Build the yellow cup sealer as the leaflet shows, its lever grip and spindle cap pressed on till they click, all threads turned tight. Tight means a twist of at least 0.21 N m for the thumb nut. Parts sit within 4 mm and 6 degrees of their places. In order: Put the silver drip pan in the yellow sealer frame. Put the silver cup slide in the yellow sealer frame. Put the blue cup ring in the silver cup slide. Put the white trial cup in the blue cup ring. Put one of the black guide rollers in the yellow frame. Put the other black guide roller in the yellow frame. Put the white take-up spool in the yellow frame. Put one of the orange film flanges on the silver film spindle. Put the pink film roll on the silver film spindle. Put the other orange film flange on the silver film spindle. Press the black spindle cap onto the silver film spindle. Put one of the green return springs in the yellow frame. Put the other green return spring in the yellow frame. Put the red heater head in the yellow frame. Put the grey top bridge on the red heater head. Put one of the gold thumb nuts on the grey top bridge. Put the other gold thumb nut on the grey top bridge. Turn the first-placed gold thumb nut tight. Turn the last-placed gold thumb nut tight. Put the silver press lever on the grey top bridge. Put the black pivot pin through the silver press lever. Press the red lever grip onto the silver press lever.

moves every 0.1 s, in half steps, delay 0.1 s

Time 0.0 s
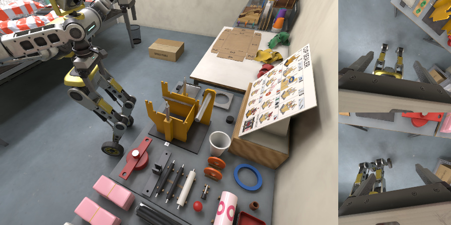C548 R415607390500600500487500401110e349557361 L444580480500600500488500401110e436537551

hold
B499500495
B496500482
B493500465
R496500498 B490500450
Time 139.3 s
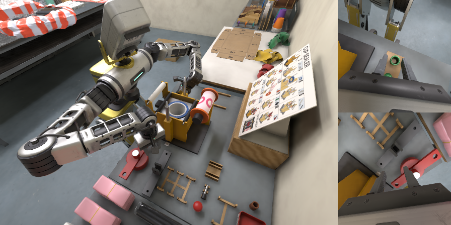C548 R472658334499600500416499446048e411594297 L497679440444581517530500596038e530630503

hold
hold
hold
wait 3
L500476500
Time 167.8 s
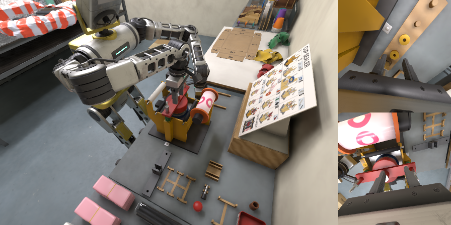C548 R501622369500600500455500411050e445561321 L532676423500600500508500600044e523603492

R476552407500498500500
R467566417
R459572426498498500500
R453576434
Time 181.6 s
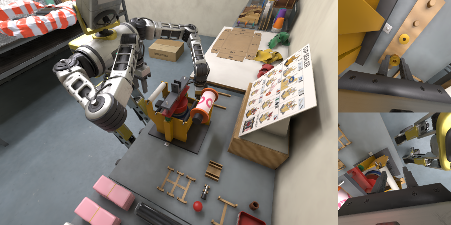C548 R460620391499600501423499564044e451580320 L532668422500600500512500599027e524599493

L495390484500508500500
L493392478500506502500
L489392472500506502500
L487394467500506500500e511450466
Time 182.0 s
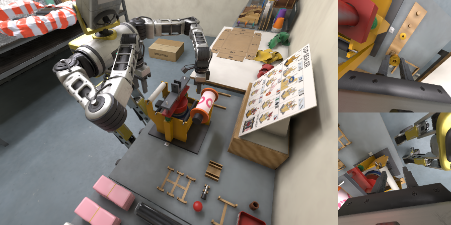C548 R460620391499600501423499564044e451580320 L531644418500600500517500599027e525590490

L484396461500506500500
L480400455500506500500
L474404449500506500500
L468410443500506500500
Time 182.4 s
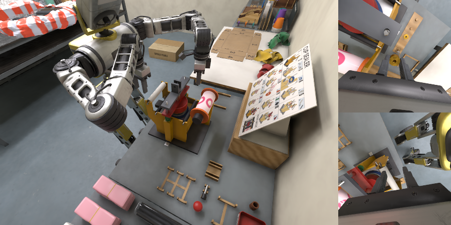C548 R460620391499600500423499564044e451580320 L527623409500600500522500598027e527580480

L463416435500506500500
L457426430500508500500e487440424
L451436424500508500500e479434423
L445450420500508500500e475448419
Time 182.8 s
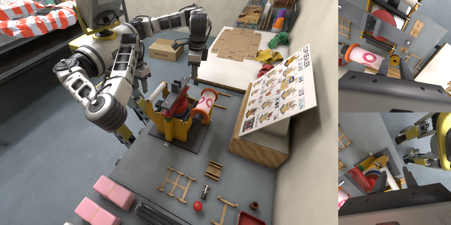C548 R460620391499600500423499564044e451580320 L518606394500600500527500596027e524568464

L437466419500508500500e470468413
L430486417500508500500e468486413
L425502419498508500500e467494417
L423524427498510500500e467504425
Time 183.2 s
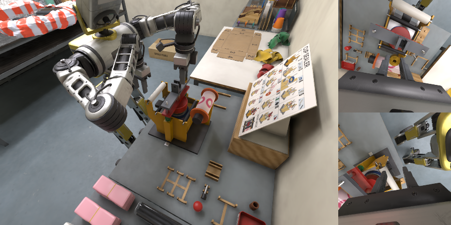C548 R460620391499600500423499564044e451580320 L505602378500600501532499595027e519563449

L425542439498512500500e469514435
L440548456500512500500e478520453
L459542474500510500500e487518471
L480526489
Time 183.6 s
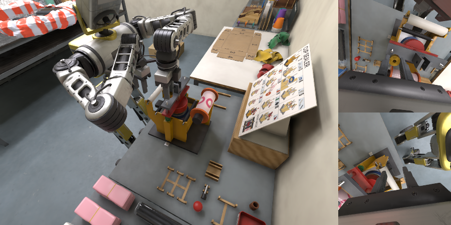C548 R460620391500600500423499564044e451580320 L490611366500600500540499591027e512566434

hold
L500500500
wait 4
L498506500
L498510500500500502500
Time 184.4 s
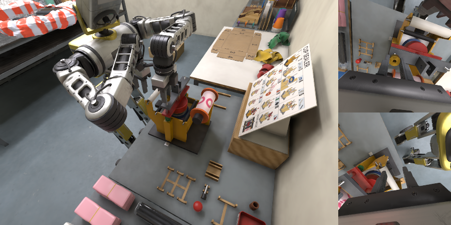C548 R460620391500600501423499564044e451580320 L489613366500600500541500591027e512567433

L500514500
L500514500
L500514500
L500514500
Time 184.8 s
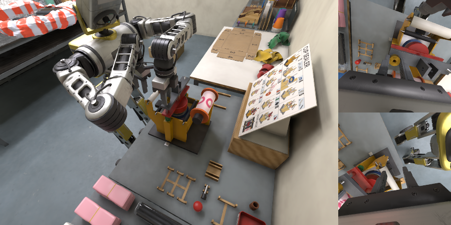C548 R460620391500600501423499564044e451580320 L489616366499600500541500591027e513569433

hold
hold
L500502500500500500512
hold
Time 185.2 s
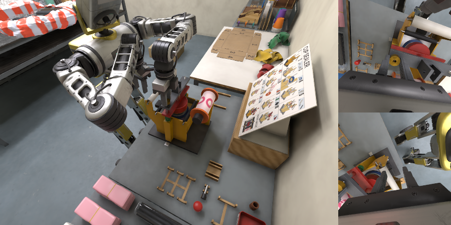C548 R460620391500600501423499564044e451580320 L489617366499600500541500591027e513570434

hold
hold
L500496500
L500476500
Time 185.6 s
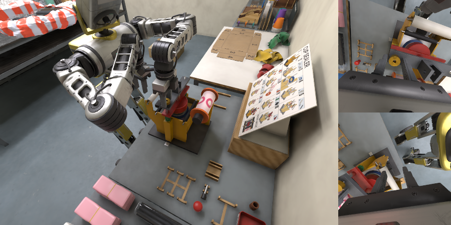C548 R460620391499600501423499564044e451580320 L489617366499600500541500591039e513570434

L500458502500498500500
L502460504500488500500
L508472510500474500500
L523470525500460500500
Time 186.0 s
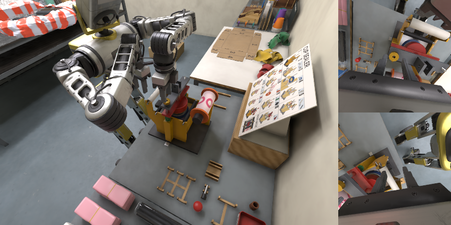C548 R460620391500600501423499564044e451580320 L489610366499600500535500594039e512567434

L536464545500450500500e520472547
R500500500 L549464566500442500500
R502498498 L557468580500438500500
R515492487500504500500 L562482589502440500500
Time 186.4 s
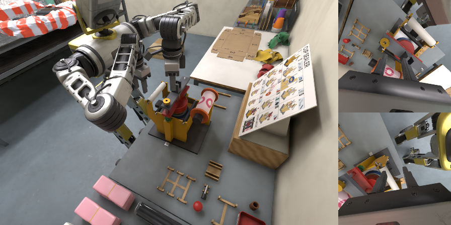C548 R460620390500600501423499564044e451580320 L499602380500600499492501600039e518561448

R531482473500510500500 L562498591502442500500e528498597
R548470458500518500500e471482479 L560518592502444500500e524506599
R560464447500526500500e463460478 L556532590502444500500e518514599
R566464443498534500500e467460481 L550550586502446500500
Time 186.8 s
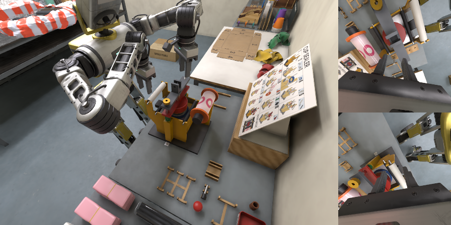C548 R469615382499600501432499573044e445576316 L512605399500600500451500587039e523563469

R568468443498540498500 L545564580500448500505
R566476443500542498500 L537576573500448502500
R562484445500540500500 L533584567500448500500
R554490454500530500500 L526592559502450500500
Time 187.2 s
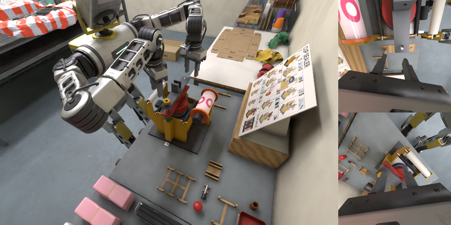C548 R483609370500600501456499590044e442573314 L520621415500600499422500562044e525571487

R543494466498520500500 L520596551502450500500
R523498481498510498500 L514602543500450500500
R508500494500504498500 L510604538500448500500e494538536
L503606532500444500500
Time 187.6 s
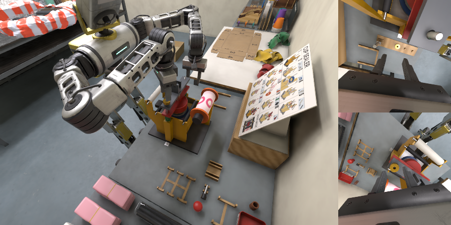C548 R489608366500600500465500594044e442573314 L524642425499600500404499529044e523581497

L499606524500440500500
L493606516500436500500
L488600508500432500500
L486582499500436500500
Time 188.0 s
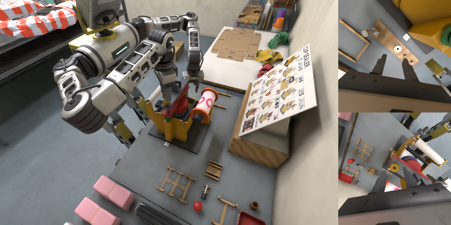C548 R489608366500600501465500594044e442573314 L523662429499600500401499489044e523588499

L488562495500446500500e501530484
L490542492500460500500e503516482
L492528494500472500500
L496514496500484500500
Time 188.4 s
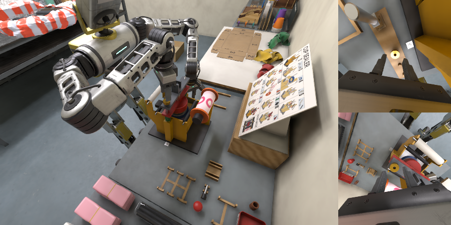C548 R489608366500600501465500594044e442574314 L520675428499600500412499452044e523595495

hold
hold
L500500500
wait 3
L500520502
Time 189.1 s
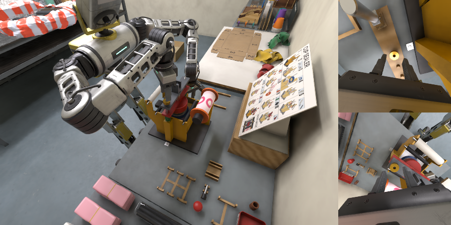C548 R489608366500600501465500594044e442573314 L520676427499600500413499450044e523596495

L500540502
R500500500 L498544502
L500532502500500498500
L500518502
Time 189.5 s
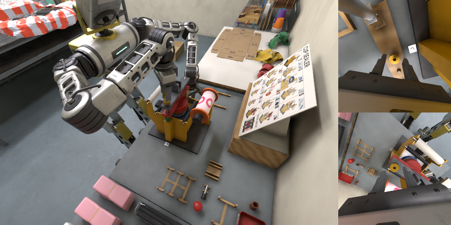C548 R489608366500600501465500594044e442573314 L520684428500600500413500450044e523600494

L500506500
hold
L500500500500500500493
L500500500
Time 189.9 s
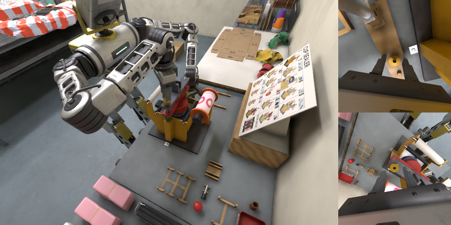C548 R489608366500600501465500594044e442573314 L520684428500600500413500450039e523600494

L500500500500500500493
hold
L500500500500500500493
hold
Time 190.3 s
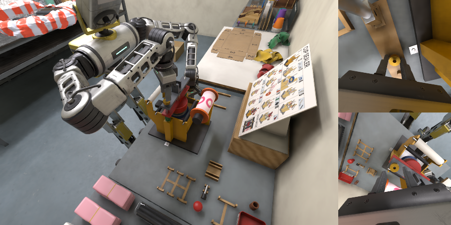C548 R489608366500600501465500594044e442573314 L520684428500600500413500450028e523600494

L500500500500500500493
hold
hold
L500500500500500500504
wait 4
L502478502
L504456504500498500500
L506446508500488500500
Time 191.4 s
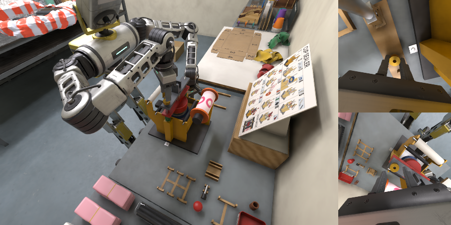C548 R489608366500600501465500594044e442573314 L520680428500600500414500450028e523598495

L508446510500474500500
L510434512500458500500
L510422510500446500500e497462522
L510408508500442500500
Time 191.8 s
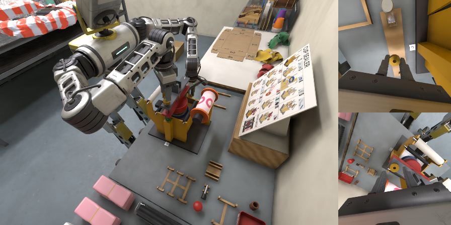C548 R489608366500600501465500594044e442573314 L522666431500600500431500428028e522592500

L510400504500442502500
L508398498500442502500
L504398492500444500500
L499398484502444500500
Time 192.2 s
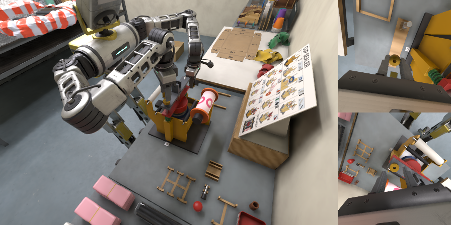C548 R489608366500600501465500594044e442573314 L524647431500600499463499407028e521586503

L495400476500444500500e505452478
L489404468500442500500
L482408463500438500500
L474418451500434500500
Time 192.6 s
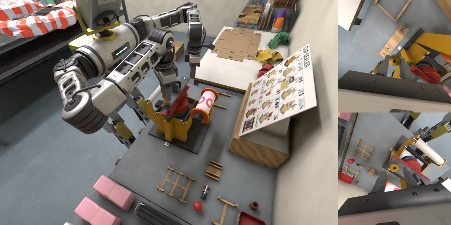C548 R489608366500600501465500594044e442574314 L521623424500600500510500401028e523574496

L468430443500430500500
L464450441500428500500
L464470445498430500500e500462444
L472490459498440500500
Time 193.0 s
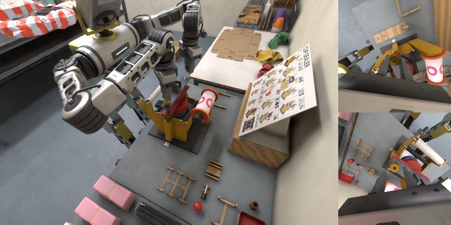C548 R489608366500600501465500594044e442573314 L514612412501600500558500418028e524566483

L481500473500450500500
L489506484500464502500
L494506492498476500500
L498504498498486500500
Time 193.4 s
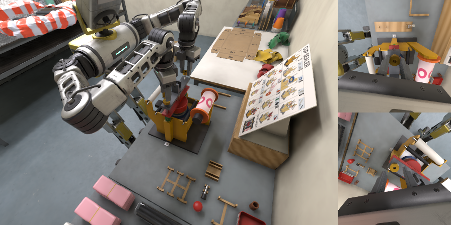C548 R489608366500600501465500594044e442573314 L511613408500600500578500438028e524564479

hold
hold
hold
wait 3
L498504500502500500500
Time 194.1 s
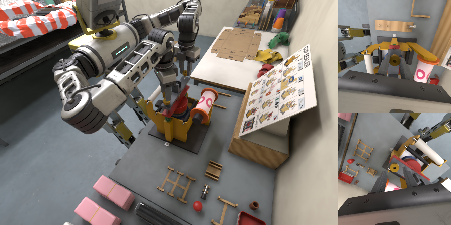C548 R489608366500600501465500594044e442573314 L511613408500600500580500440028e524564479

L498510498
L498514498
L498514500
L500514502
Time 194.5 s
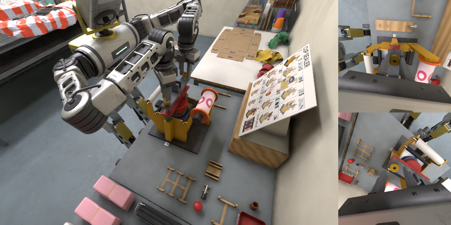C548 R489608366500600501465500594044e442573314 L511615408500600501580500440028e524565478

L500514500
hold
L500502500
hold
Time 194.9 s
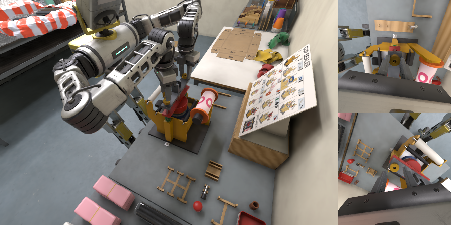C548 R489608366500600501465500594044e442573314 L511617408500600501580500440027e524566478

hold
R500520500
R500540500
R500544500e498518496
R500534500e498508498
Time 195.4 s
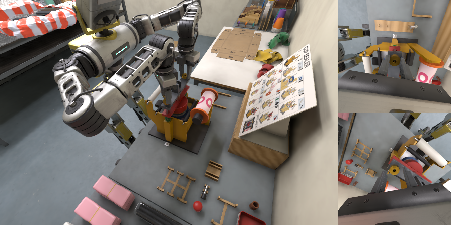C548 R489614366500600501465499594044e442576314 L511617408500600501580500440027e524566478

R500520500
R500506498500500500500
hold
R500498500500500500493
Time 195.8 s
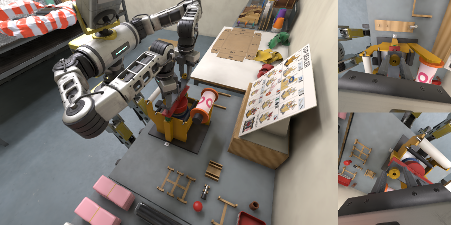C548 R489617366500600500465500594044e441577313 L511617408500600501580500440027e524566478

hold
R500500500500500500493
hold
R500500500500500500493
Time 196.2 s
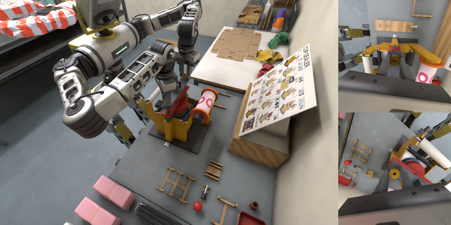C548 R489617366500600500465500594030e441577313 L511617408500600501580500440027e524566478

hold
R500500502500500500493
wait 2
R500502500500540500504 L500502500500542500500
R500504500500582500500 L498504500500584500500
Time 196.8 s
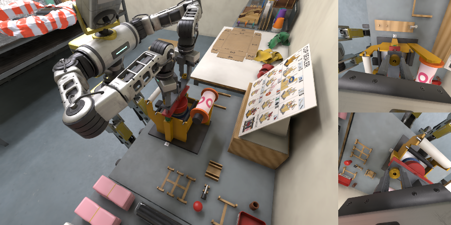C548 R489617366500600500475500597027e441577313 L511617408500600501572500431027e524566478

R500504500500608500500 L498504500500606500500
R500504500500616500500e498488500 L498504500500616500500e502514500
R500504500500620500500 L498504500500620500500
R500504500500622500500 L498504500500620500500
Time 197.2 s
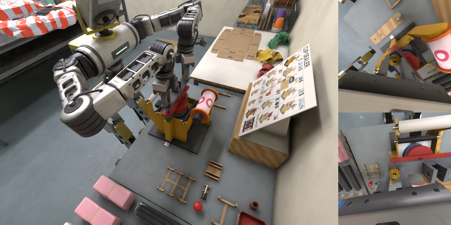C548 R489617366500600500554500584027e441575313 L511617408501600500499500400027e525569478

R500504500500622500500e496484500 L498504500500620500500
R502504500500620500500 L498504500500622500500
R502504498500620500500 L498504500502622500500e502510496
R500504498500622500500 L498504500502622500500
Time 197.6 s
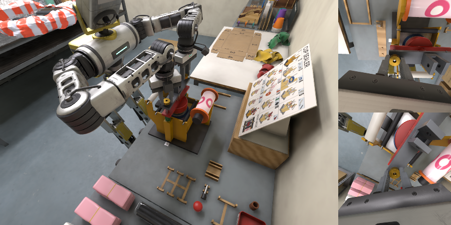C548 R489617366500600500597500523027e440572313 L511617408501600500429500429027e526572478

R500504498500622500500 L498504500502620500500
R500504498500622500500e498486502 L498504500502620500500
R500504498500622500500 L498504500502620500500
R500504498500622500500e496482502 L498504500502622500500
